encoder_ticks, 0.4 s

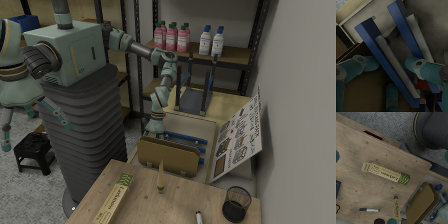R joints 139 82 -105 118 -134 155 64, 307 -439 418, 0 0 -100, 0 100 0, 142, tips 0 -82 147, 71 41 147, -71 41 147. L joints 74 15 -102 93 -123 63 159, 467 -62 67, 4 -37 -93, -9 93 -37, 41, tips 0 28 147, 24 -14 146, -25 -14 146. Torso joints 499. Base. Camera 797 -715 781, -31 77 -57, 92 39 3
3627,2985,848,3396,528,3812,2779,142,0,-82,147,71,41,147,-71,41,147,2888,2224,891,3103,650,2763,3859,41,0,28,147,24,-14,146,-25,-14,146,499,0,0,2048

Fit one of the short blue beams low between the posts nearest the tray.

3627,2985,848,3395,528,3811,2779,142,0,-82,147,71,41,147,-71,41,147,2887,2224,891,3104,648,2763,3861,17,0,16,147,14,-8,146,-14,-8,146,499,0,0,2048
